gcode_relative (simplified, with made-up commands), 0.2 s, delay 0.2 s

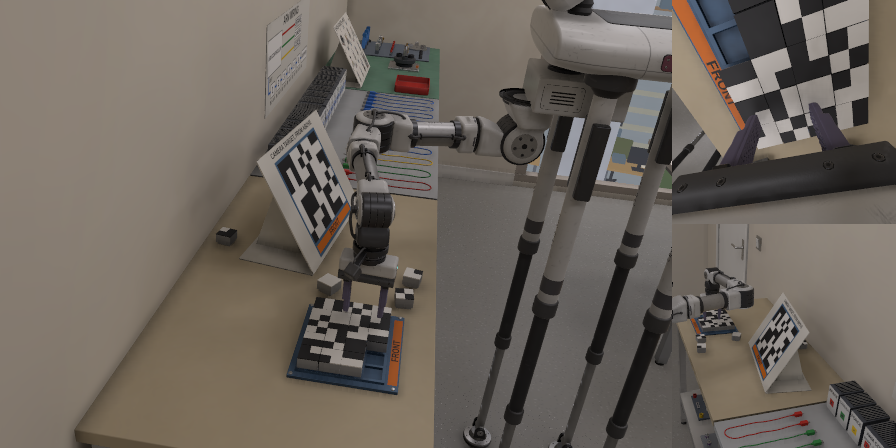R 551 447 67, 0 0 -100, 100 -7 0, 60. Base. Camera 515 1516 818, 9 -88 -47, -99 -14 7

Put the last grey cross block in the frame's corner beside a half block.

G91 G1 X-20.2 Y-31.9 Z5.0 A-0.1 B-0.1 C-19.5 S59.6
